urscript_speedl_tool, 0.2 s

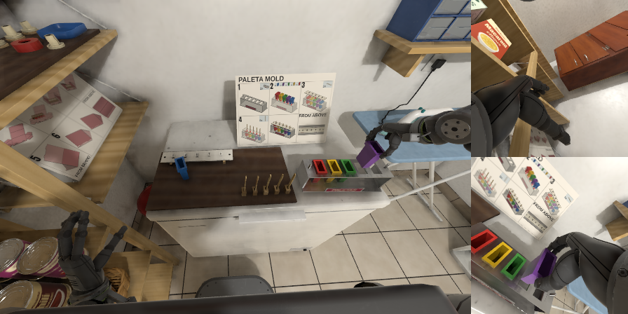R 439 389 360, -2 100 1, -3 -1 100, 54, tips 12 7 105, 20 73 106, 6 74 105, -8 35 47, -18 35 43. L -281 372 121, 10 -6 99, 30 95 2, 81, tips 13 10 103, 18 -89 104, 3 -90 105, -11 -90 102, -24 -88 86. Base. Head -3 50. Camera 587, 0 77 64, 100 0 0

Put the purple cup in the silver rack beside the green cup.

speedl(in_tool([-0.029, 0.002, 0.039, 0.00, 0.00, 0.06]), a=5) # right
rq_move(129) # right
set_thumb([0.000, 0.000, 0.000]) # right
set_index([0.000, 0.000, 0.000]) # right
set_middle([0.000, 0.000, 0.000]) # right
set_ring([0.000, 0.000, 0.000]) # right
set_little([0.000, 0.000, 0.000]) # right
speedl(in_tool([0.000, 0.000, 0.000, 0.00, 0.00, 0.00]), a=5) # left
rq_move(0) # left
set_thumb([0.000, 0.000, 0.000]) # left
set_index([0.000, 0.000, 0.000]) # left
set_middle([0.000, 0.000, 0.000]) # left
set_ring([0.000, 0.000, 0.000]) # left
set_little([0.000, 0.000, 0.000]) # left
set_base([0.000, 0.000, 0.00])
set_head([0.00, 0.00])
